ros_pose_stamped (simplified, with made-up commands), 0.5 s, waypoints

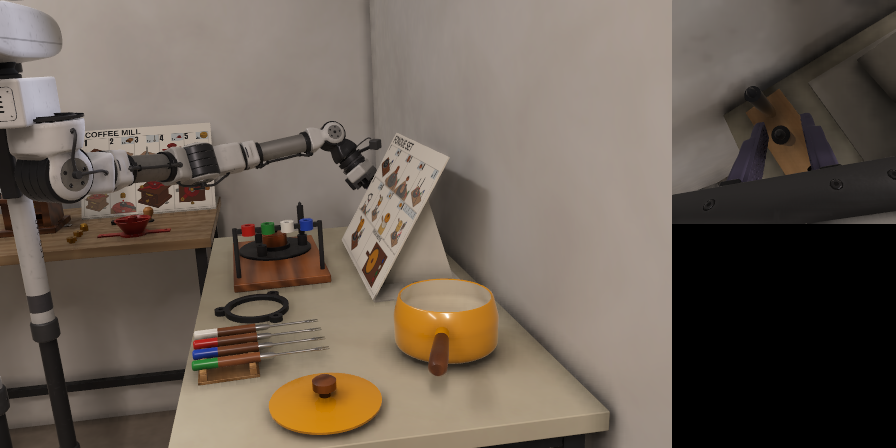R 935 370 80, 59 -21 -78, -34 -94 0, 36. Base. Camera 626 -1205 445, 11 96 -25, 99 -12 -6
pose: {position: {x: 0.9351, y: 0.3697, z: 0.0798}, orientation: {x: 0.929, y: -0.162, z: 0.327, w: 0.055}}
gripper: {position: 0.0357}
base: {forward: 0.0000, left: 0.0000, turn_left: 0.000}

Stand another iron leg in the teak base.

pose: {position: {x: 0.9350, y: 0.3696, z: 0.0855}, orientation: {x: 0.929, y: -0.162, z: 0.327, w: 0.055}}
gripper: {position: 0.0067}
base: {forward: -0.0001, left: -0.0002, turn_left: 0.000}
